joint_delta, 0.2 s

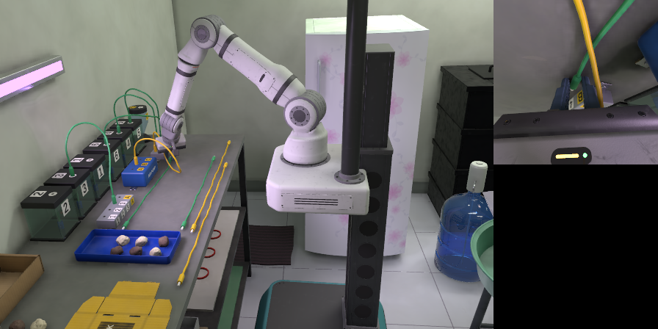R joints 15 48 108 -89 21 -53, 616 -228 816, 28 -44 -85, 84 54 0, 19. Torso joints 518. Base. Camera 7 1367 1518, 17 -90 -41, -99 -16 -5

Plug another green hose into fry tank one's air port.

R500500500501500499481 B500500500
